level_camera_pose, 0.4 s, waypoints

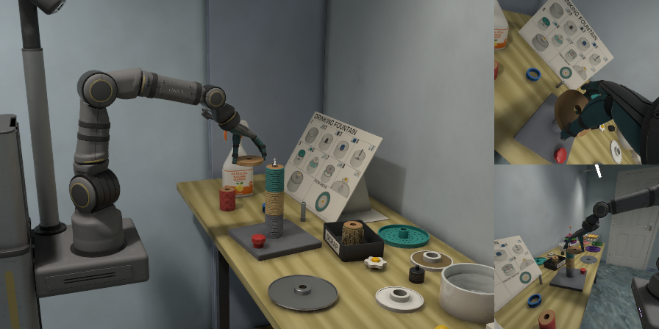R -8 477 1677, -2 100 -1, 92 2 39, 81, tips 6 6 106, 19 105 96, 3 96 104. Base. Camera 722, 0 28 96, 100 0 0
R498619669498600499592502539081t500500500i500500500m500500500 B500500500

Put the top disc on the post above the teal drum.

R514609661498600499594502533067t501515501m501487503
